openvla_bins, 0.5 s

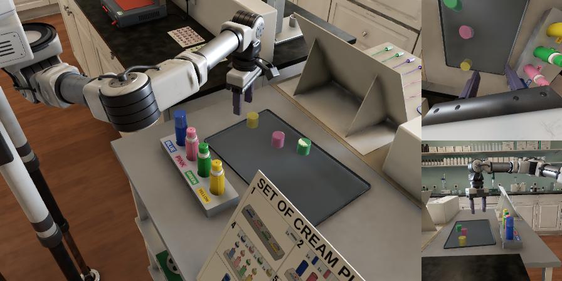R 87 -99 1046, 1 74 67, -51 58 -63, 54. Base. Camera 1654, -3 -74 -67

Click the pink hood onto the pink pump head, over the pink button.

197 166 167 128 128 128 125 128 128 128
